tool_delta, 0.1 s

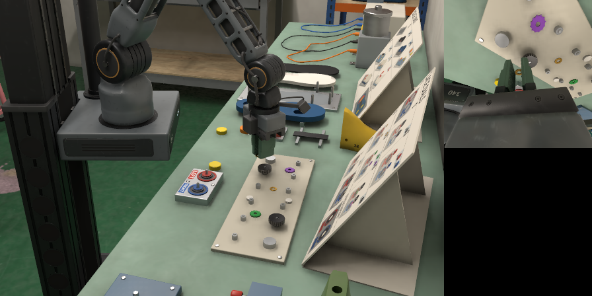R 92 560 1067, 1 100 0, 51 0 -86, 15. Base. Camera 1469, 0 46 89, 100 1 0

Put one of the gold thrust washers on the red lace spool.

R460496499500499530493 B500500500
